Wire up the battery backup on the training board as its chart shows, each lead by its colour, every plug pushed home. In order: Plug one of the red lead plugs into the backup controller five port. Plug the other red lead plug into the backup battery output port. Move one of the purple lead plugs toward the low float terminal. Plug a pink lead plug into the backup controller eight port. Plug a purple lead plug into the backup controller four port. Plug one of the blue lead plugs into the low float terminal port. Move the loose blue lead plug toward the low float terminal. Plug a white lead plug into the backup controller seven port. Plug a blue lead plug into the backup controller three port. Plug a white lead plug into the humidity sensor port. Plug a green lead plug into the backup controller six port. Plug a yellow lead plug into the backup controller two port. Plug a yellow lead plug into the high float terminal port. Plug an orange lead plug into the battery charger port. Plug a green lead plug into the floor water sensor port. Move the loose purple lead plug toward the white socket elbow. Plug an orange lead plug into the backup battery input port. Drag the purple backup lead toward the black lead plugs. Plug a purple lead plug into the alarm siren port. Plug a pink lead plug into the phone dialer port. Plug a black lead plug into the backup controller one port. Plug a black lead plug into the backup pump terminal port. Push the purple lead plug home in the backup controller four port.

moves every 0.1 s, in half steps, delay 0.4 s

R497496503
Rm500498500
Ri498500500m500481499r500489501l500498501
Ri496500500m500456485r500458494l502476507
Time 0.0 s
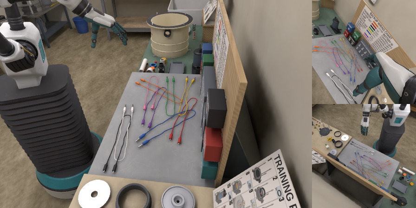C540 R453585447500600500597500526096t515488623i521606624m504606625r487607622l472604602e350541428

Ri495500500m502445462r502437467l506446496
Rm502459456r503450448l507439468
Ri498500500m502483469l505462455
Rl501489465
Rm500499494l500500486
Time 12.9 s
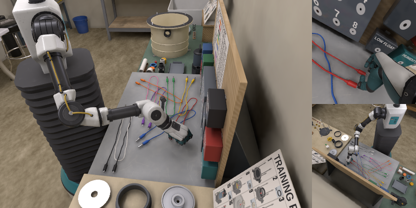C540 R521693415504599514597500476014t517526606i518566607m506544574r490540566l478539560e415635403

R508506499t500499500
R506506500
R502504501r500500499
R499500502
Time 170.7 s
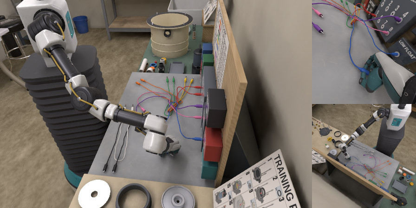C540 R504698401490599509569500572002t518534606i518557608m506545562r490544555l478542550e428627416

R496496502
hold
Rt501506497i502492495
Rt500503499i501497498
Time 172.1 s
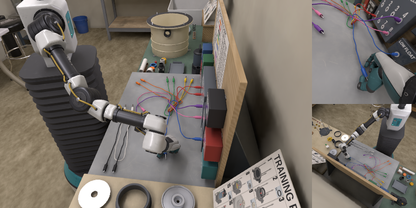C540 R504697402490599509569500572024t517520608i516573609m506544566r490542558l478541553e427627415

R496502502502500501500t499494501r500500502
R496500502t499494501r500500502l501500501
R495494503t500495501
R493474502500502500500l501500501
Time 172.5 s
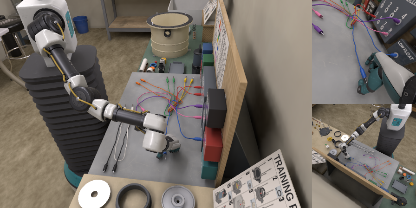C540 R504696402491599509569500572034t515513612i515582613m506543574r490540563l478540557e427627415

R495448503500506503500i500499500
R493424508500510506500t501502500i500499499l500499501
R488416516501516508500t501504499
R485422526499522510500
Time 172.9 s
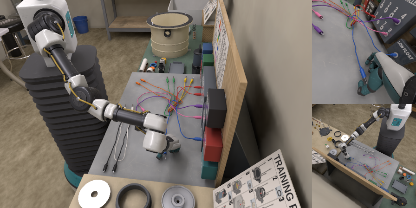C540 R504696402490599509569500573039t514509612i515584614m506543574r490540565l479540558e427627415

R481432537498524509500t500502500
R479446548499526507500
R477458557499526504500
R473468570500526503500
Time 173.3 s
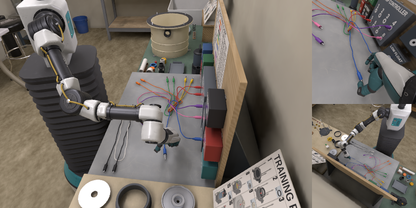C540 R503683403487599510574503567038t515510613i515583613m506543574r490540566l479539560e419625408

R473474580502524501500i500499500
R468482591506522500500
R464486602510520498500
R455492609514520496500
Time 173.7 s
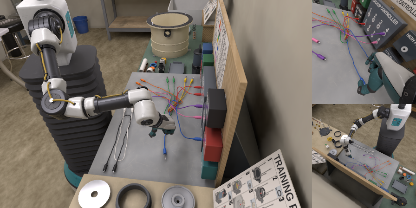C540 R498672411484598511584508553036t515512613i515583613m506543574r490540566l478539560e407619399

R447498615518520497500
R432504611521522500500
R420506603523524501500
R412510582523526501500
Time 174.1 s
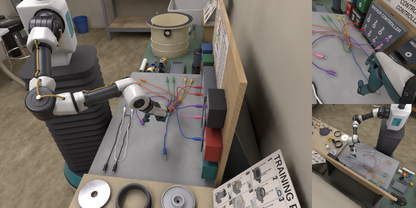C540 R492669429486598516592506540036t515512613i515582613m506543574r490540566l478539560e399613393

R409514564523528501500
R408522541523528501500
R409530524523528501500
R419544514519524503500
